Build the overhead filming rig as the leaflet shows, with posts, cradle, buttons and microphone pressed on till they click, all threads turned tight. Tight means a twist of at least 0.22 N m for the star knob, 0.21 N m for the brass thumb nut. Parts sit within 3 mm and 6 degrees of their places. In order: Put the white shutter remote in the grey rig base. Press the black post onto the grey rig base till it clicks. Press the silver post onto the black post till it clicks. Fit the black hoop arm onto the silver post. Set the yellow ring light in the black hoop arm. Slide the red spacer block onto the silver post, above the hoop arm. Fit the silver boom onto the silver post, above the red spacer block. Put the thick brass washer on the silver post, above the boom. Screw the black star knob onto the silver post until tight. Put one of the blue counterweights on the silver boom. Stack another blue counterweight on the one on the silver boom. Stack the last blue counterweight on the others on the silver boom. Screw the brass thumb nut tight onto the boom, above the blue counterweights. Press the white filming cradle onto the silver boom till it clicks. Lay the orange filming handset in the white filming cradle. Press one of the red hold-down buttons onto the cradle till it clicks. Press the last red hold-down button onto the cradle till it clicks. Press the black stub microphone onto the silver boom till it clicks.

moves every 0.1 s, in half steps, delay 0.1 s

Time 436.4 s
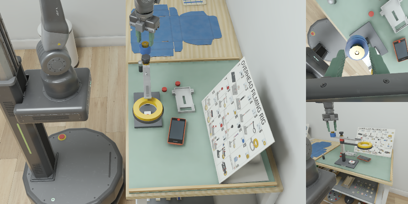C548 R491744548500600500588500452045e413637534

R565482478500490500540
R587508469500484500537
R590536468499480502500
R584554471500478500500
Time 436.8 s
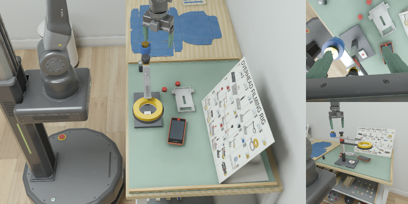C548 R506742542500600501592500461094e423639536

R572566473501476498500
R564576475500476500500
R556584480498476499500
R550588482499476497500
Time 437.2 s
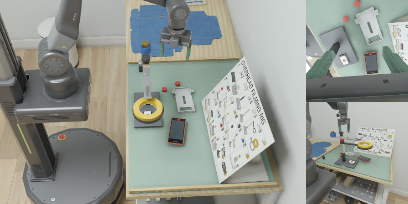C548 R522758537499600501597501478094e444646538

R539592487501476498500
R531596489501476498500
R523600491498478499500
R516598494498478499500
